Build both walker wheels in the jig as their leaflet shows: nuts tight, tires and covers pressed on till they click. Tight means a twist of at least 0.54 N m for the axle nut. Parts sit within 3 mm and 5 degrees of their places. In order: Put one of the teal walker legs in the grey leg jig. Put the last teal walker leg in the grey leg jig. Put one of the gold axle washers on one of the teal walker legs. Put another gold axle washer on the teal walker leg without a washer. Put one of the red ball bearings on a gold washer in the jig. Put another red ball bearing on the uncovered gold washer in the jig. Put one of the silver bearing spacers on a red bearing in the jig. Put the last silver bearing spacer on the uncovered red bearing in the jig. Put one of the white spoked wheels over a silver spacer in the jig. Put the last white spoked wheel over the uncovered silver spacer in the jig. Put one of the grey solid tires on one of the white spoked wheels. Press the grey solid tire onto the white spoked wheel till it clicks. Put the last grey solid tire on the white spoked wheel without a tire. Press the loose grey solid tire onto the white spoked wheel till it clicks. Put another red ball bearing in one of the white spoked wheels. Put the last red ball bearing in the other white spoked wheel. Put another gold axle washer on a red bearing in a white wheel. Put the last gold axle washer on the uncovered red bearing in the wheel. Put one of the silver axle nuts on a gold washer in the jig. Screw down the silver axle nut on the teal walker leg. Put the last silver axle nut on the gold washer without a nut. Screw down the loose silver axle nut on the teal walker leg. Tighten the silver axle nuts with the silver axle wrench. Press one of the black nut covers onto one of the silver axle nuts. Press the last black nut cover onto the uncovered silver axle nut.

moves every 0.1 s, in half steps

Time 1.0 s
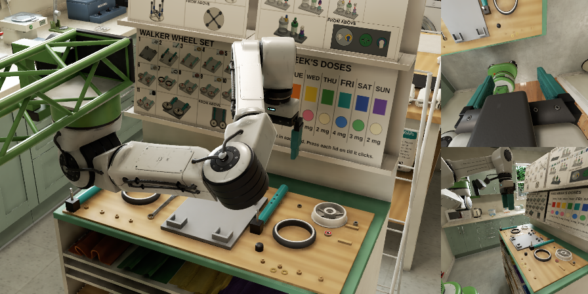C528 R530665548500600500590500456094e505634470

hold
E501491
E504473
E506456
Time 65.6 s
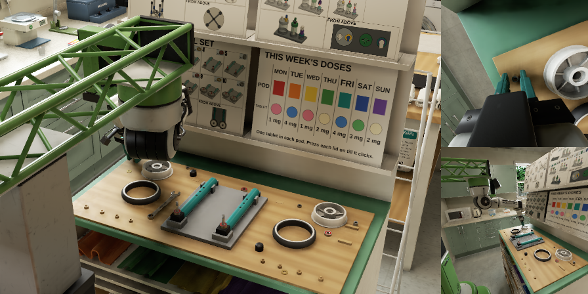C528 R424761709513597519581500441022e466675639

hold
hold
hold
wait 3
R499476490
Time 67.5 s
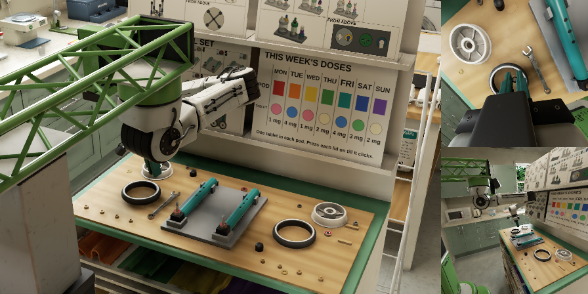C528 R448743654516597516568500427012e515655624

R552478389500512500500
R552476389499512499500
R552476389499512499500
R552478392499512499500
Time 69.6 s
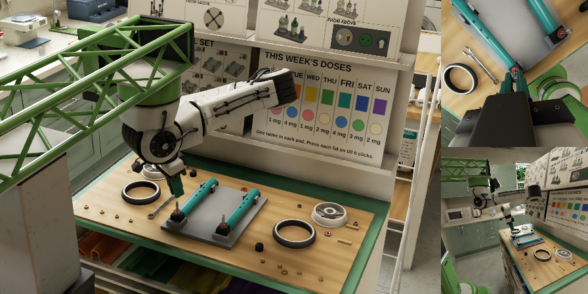C528 R469735610519597513556500417012e535648603

R499524499
R499522499
R500518500
R500516500
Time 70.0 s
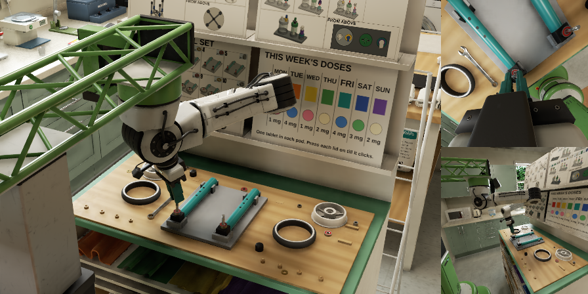C528 R469739610519597513556500417012e535652604

R500520500
R500528500
R500532500
R500528500
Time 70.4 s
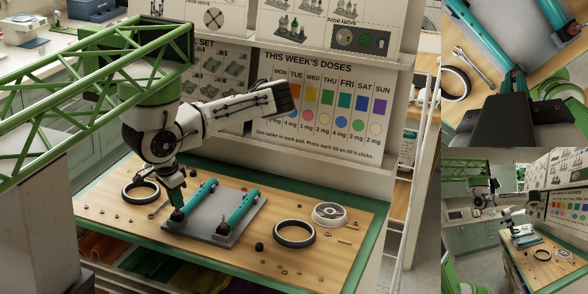C528 R469744610519597513556500417012e535656605

R500518500
R500510500500500500515
R500504500500500500513
hold
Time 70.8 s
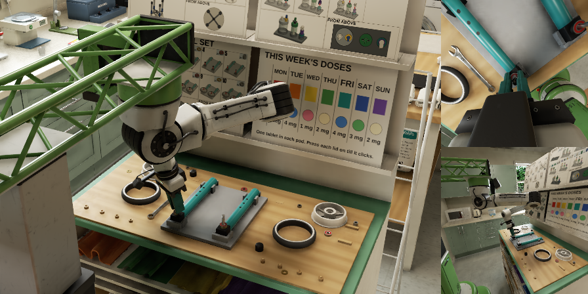C528 R469747610519597513556500417019e534658605

hold
hold
hold
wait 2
R499474499e504488496
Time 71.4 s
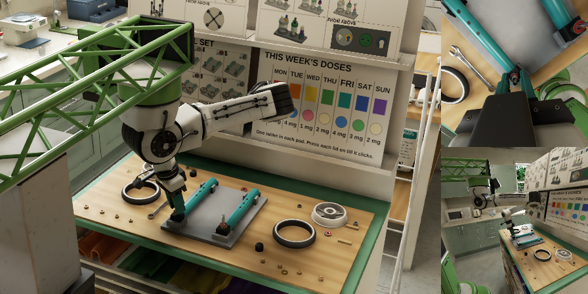C528 R469747610519597513556500417025e534658605

R499444499
R501410499
R508394500503504500496
R538404499506522503500
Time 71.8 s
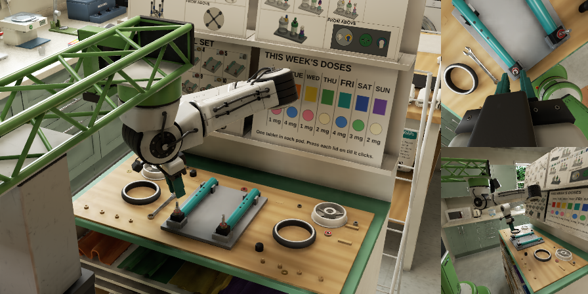C528 R469730610519597513555501416025e536645602

R574432499510540507500
R603476500514556509506
R617512501515564510500
R624528499517568512500
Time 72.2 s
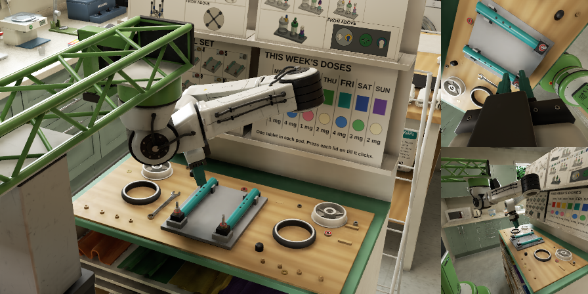C528 R489724610518597515521511403021e549638571

R626530498520568512500e526530331
R624530500518568513500e510540346
R624532500518568513500e498540366
R626530501518568513500e489542388
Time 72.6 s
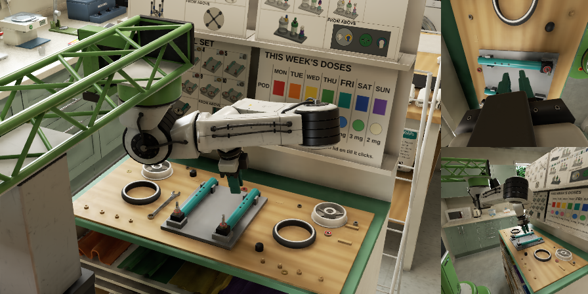C528 R512729610517597518476522405021e552645538

R623530501517568514500e486542411
R623530501517568514500e485546420
R624530500517566514500e486548436
R624530500518566516500
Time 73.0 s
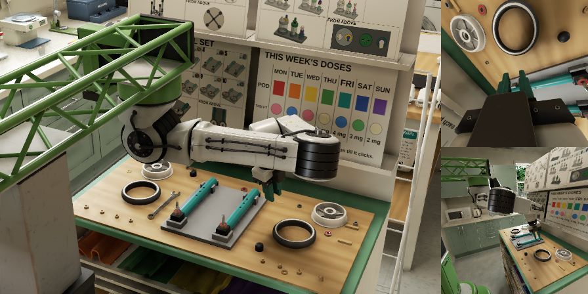C528 R538736611517596521431527432021e549654521

R623532501517566517500
R623528501517566517500
R623530501517568517500
R623530501515568519500
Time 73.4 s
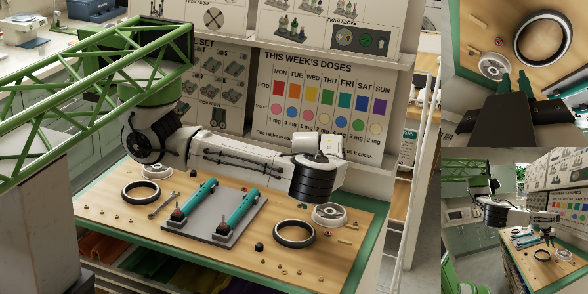C528 R568743610515596525404520483021e547665517

R622530502515566519500
R617528504514564517500
R609526503514560517500
R586520503512546513500
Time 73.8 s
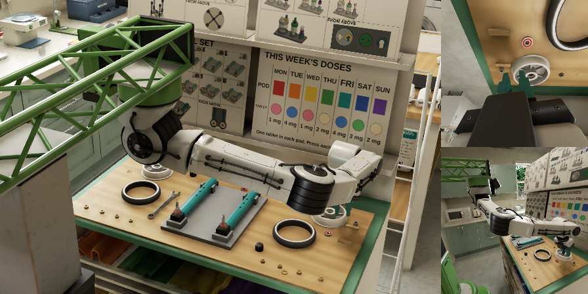C528 R593750610514595528405505530021e547675523

R558514503508530509500
R528506503503516503500
hold
R500498503
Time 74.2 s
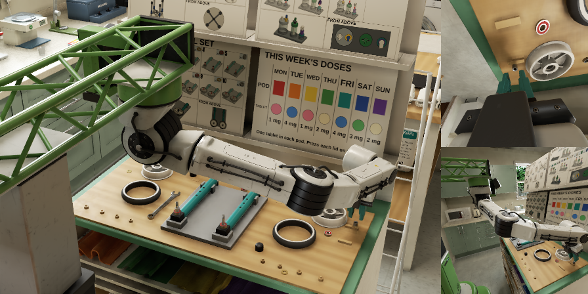C528 R601752611514595529410500544021e548677527

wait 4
R499498501
hold
hold
hold
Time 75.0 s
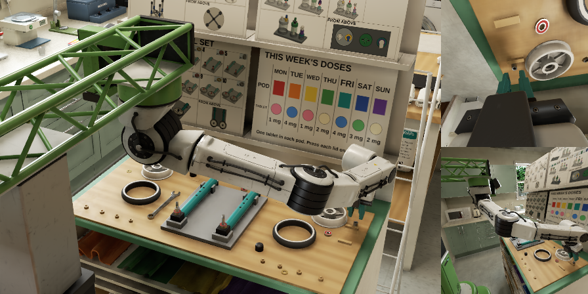C528 R601752611515595529410500544021e548677527

R503512506
R504526510501500501500
R504534513
R505532511
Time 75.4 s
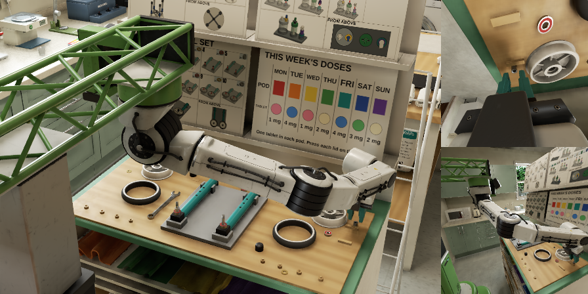C528 R602755612514595530410500544021e548680530

R505526509
R503522506500500500479
R500512503
hold
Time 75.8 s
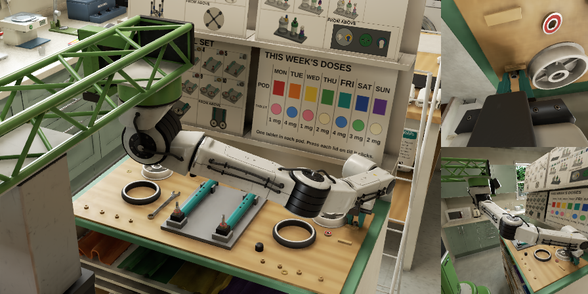C528 R603761614514595530410499544020e547683533

R500498500
hold
hold
hold
hold
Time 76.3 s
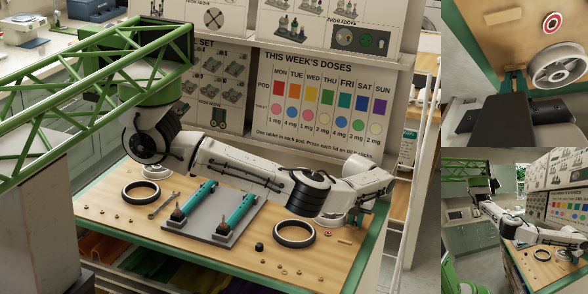C528 R603761614514595530410499544013e547683533

R495474491
R482446481500498500500
R448430475500490500500
R413434473499482501500
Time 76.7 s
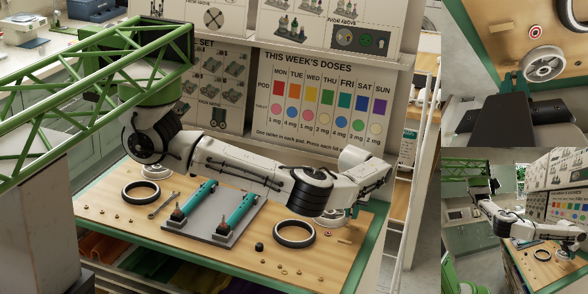C528 R595750610513594530408500540013e547677525

R386448474499478501500e483470425
R373460478497476503500e480478433
R367468481497474503500
R366468479497472503500
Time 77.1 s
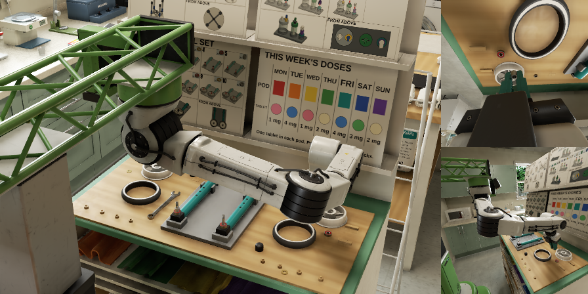C528 R569741605508595530403501523013e544671511

R366470479499472501500
R366470479500472503500
R366470479500472503500
R366468479500472503500
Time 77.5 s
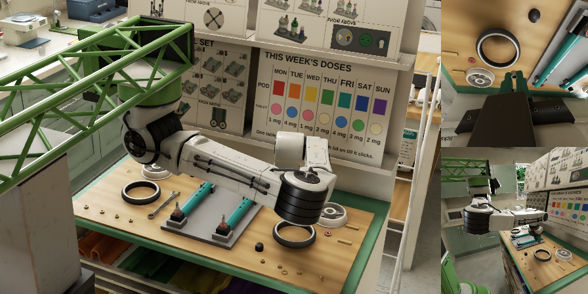C528 R541735601501595531400500503013e540666502

R366468479501472501500
R366468479501472501500
R370470481501474501500e499492496
R380472482501476501500e503500506
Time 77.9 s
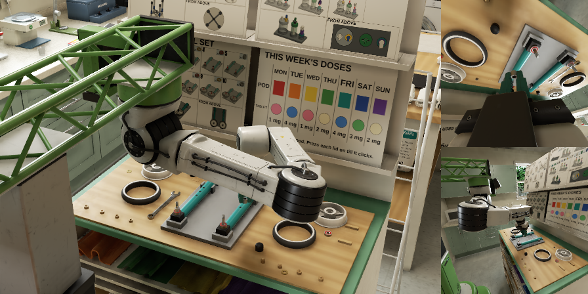C528 R514729596495595532401500484013e539662499

R403478485501480501500e507500510
R432484490501486501500
R466492497
R489496500
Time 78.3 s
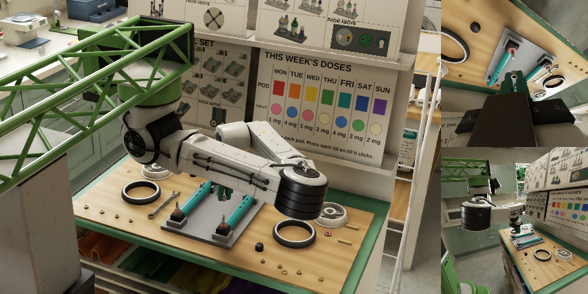C528 R502726595492594532403500476013e540662500

hold
hold
R500510500
R499518501
R499522501
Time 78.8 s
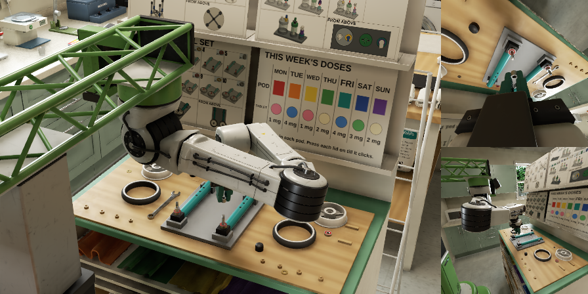C528 R501728595492594532403499476013e540664501

R500522500
R500522500
R500522500
R500522500
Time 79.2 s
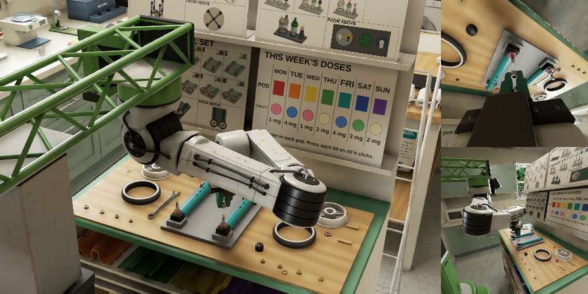C528 R501732595492594532403499476013e539667501

R500522500
R500522500
R500520500
R500516500
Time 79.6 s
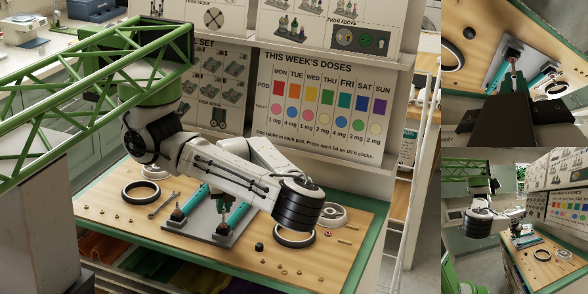C528 R501737595492594532403500476013e539670501

R500516500
R500522500
R500526500
R500530500
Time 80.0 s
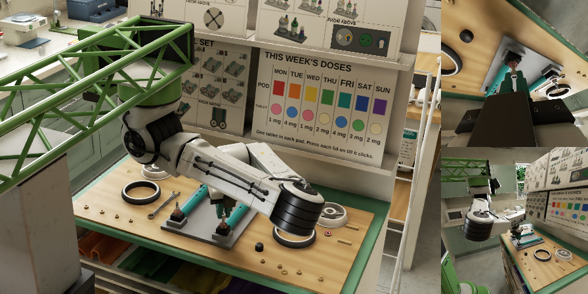C528 R502742595492594532403500476013e538673501

R500530500
R500520500
R500508500500500500515
R499502499500500500512
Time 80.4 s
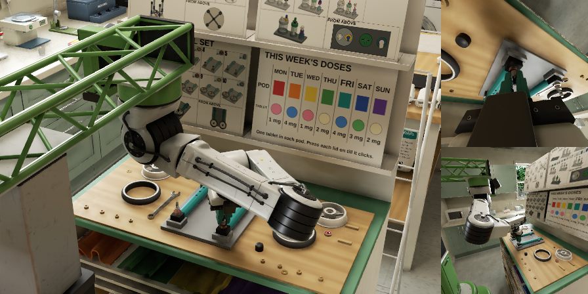C528 R502746595492594532403500476013e537676501

hold
R500500500
hold
hold
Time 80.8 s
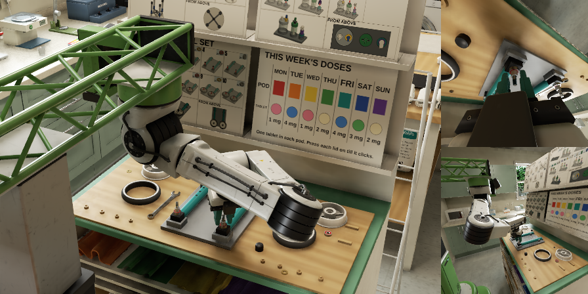C528 R502746595492594532403500476025e537676501

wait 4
R501500499
hold
hold
hold
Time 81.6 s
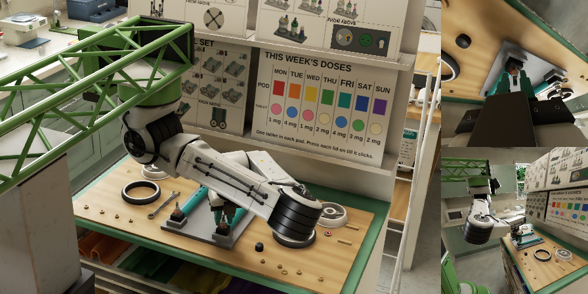C528 R502747595492594532403500476025e537675501

R499476499
R499446499
R500416500
R506400503499498499524e516436502
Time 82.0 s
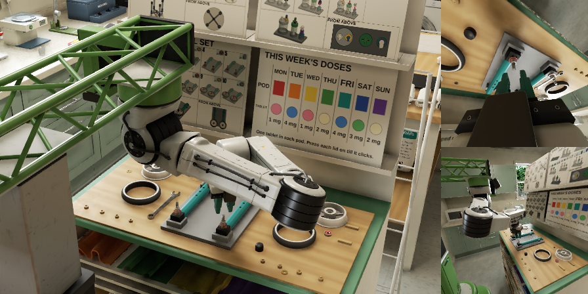C528 R502734595492594532403500476025e539669501

R534410512496490496500e517432509
R566438522494484494500
R591484531492480491500
R604522536490476490500
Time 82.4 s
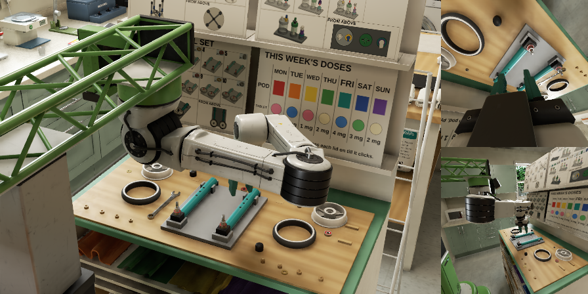C528 R514724599493596527406503467039e542657504

R610542539489474491500
R611546537489474491500
R611546537489472491500
R611546537490472490500
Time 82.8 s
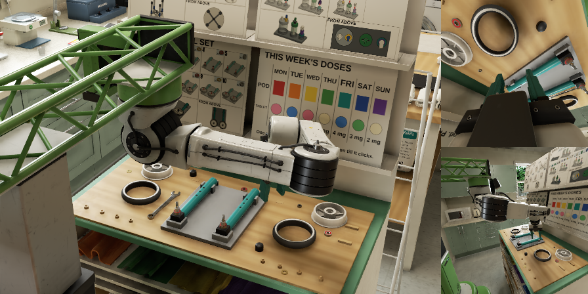C528 R540734608495598517416505446049e547658516

R610544536489474491500
R610544536489474491500
R611546537489474491500
R610544536487474493500
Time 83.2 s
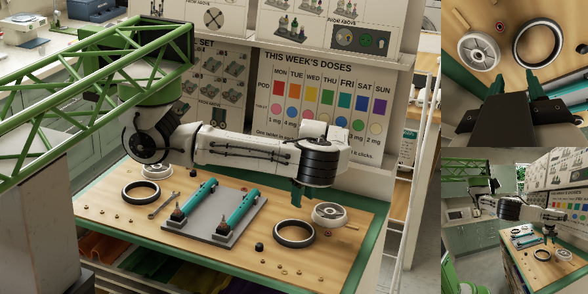C528 R563744616497600508428504431049e551662530

R605542535489474494500
R598540533490476496500
R577532525493482496500
R552522517493486496500
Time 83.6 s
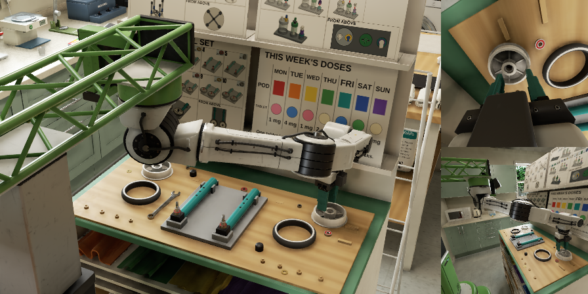C528 R580750622498600502439500421049e552667547

R527510508
hold
hold
hold
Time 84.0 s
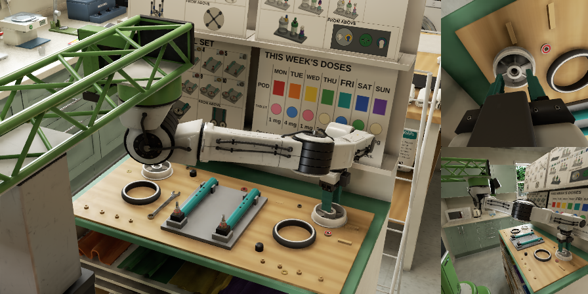C528 R584752623500600500442500419049e552668551

R501516499
R501532499501500499500
R500538500
R499530501500500500460
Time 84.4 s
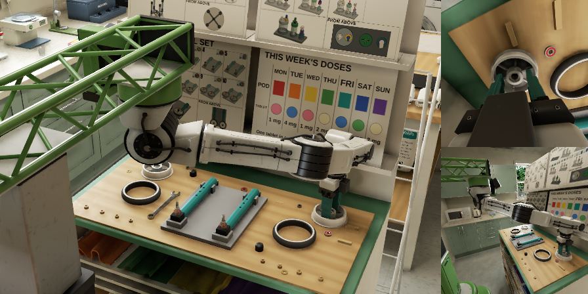C528 R584757623500600500442500419049e552671551

R499518501500500500460
R500506500500500500460
R501498499500500500460
R500498500500500500465
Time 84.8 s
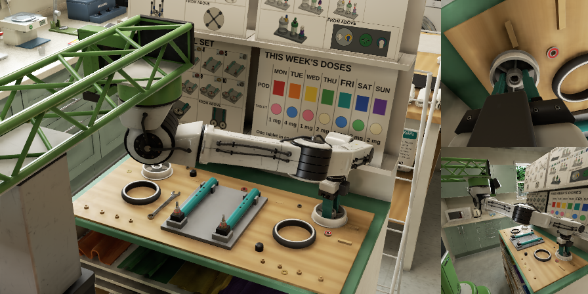C528 R584760623500600500442500419035e552672552

hold
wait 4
R490474496
R473450490
R438446476
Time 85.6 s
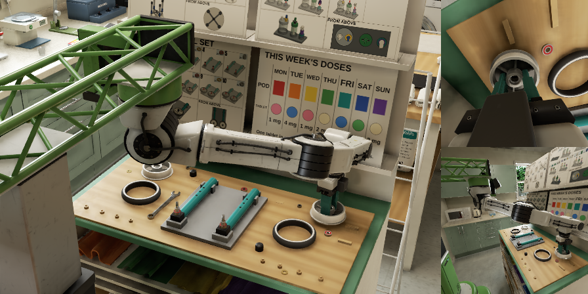C528 R581755622501600500442500419034e552669549

R403456466e501468429
R382462458500500500500
R378464457
R376464455
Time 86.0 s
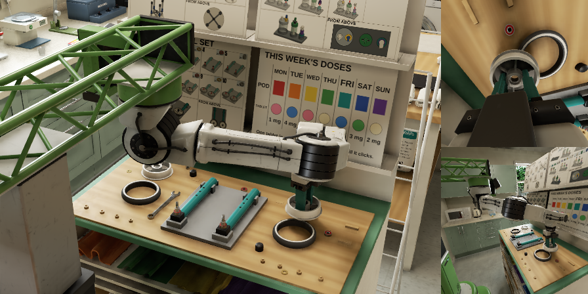C528 R559746614501600501442501419034e552661535

R376464455
R376464455
R376464455
R375464457
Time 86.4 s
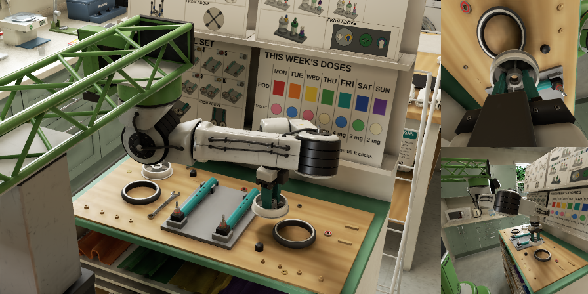C528 R533739604501600500442501419034e551655528

R378464457
R379466458e501492504
R388470461
R418496473
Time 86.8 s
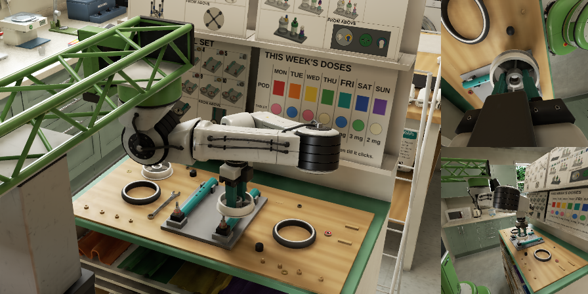C528 R508732595501600500442501419034e551652528

R454520484
R479520493
R493506498
hold
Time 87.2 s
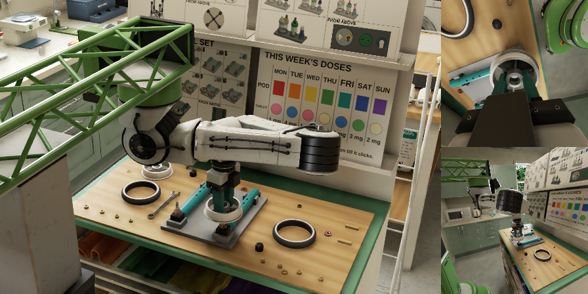C528 R502735593500600500442500419034e552655531

hold
R500508500
R501514501
R501516501
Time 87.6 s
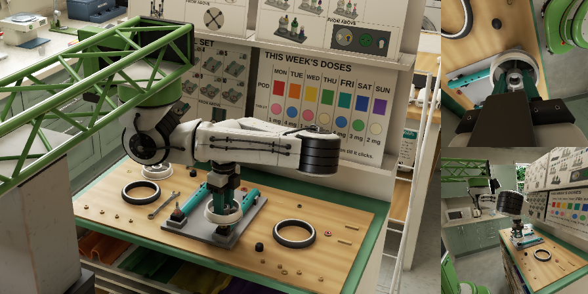C528 R502736593500600500442500419034e552656531

R500514500
R500518500
R500524500
R500526500
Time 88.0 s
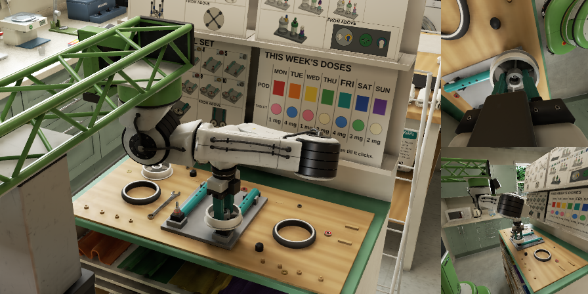C528 R502742593500600500442500419034e552659532

R499526499
R500522500
R500516500
R500512500
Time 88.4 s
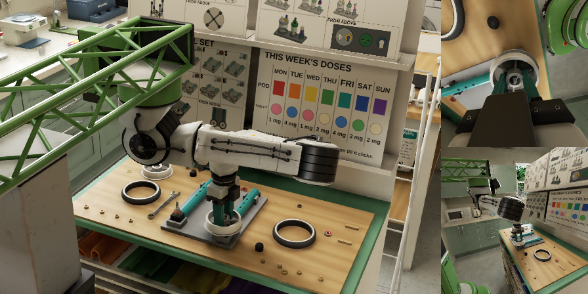C528 R502746593500600500442500419034e552662532

R500512500
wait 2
R500502500500500500515
R500502500500500500513
hold
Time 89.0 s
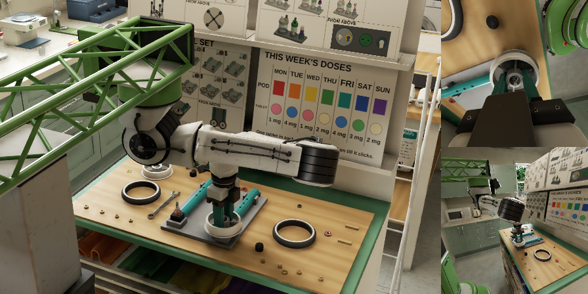C528 R502747593500600500442500419034e552663532

hold
hold
hold
hold
hold
